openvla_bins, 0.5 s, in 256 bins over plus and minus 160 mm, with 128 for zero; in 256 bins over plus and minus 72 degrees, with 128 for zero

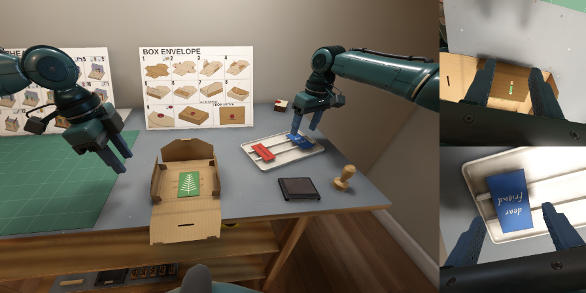R 277 -58 575, 0 79 62, -92 24 -30, 68. L -225 33 406, 20 76 62, -10 -62 78, 40. Base. Head -6 38. Camera 372, 0 -79 -62

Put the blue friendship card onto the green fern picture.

128 153 148 128 129 129 158 128 128 128 128 128 128 94 128 128 128 128 128
